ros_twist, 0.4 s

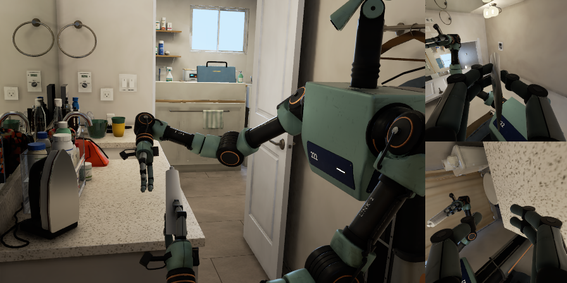R 552 -360 125, 5 78 -63, -20 -61 -77, 45, tips 0 -32 145, 12 31 147, -12 31 147. L 514 18 185, -3 -76 65, -11 65 75, 6, tips 0 12 145, 12 -11 147, -12 -10 146. Camera 653 908 551, -23 -95 -22, -97 23 4

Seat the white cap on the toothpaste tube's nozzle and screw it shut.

right_twist: {linear: {x: 0.006, y: -0.183, z: -0.035}, angular: {x: -0.57, y: -0.36, z: 0.18}}
right_gripper: {position: 0.045}
right_thumb: {thumb_x: 0.000, thumb_y: 0.000, thumb_z: 0.000}
right_index: {index_x: 0.000, index_y: 0.000, index_z: 0.000}
right_middle: {middle_x: 0.000, middle_y: 0.000, middle_z: 0.000}
left_twist: {linear: {x: 0.012, y: -0.019, z: -0.045}, angular: {x: 0.15, y: 0.10, z: -0.06}}
left_gripper: {position: 0.000}
left_thumb: {thumb_x: 0.000, thumb_y: 0.000, thumb_z: 0.000}
left_index: {index_x: 0.000, index_y: 0.000, index_z: 0.000}
left_middle: {middle_x: 0.000, middle_y: 0.000, middle_z: 0.000}
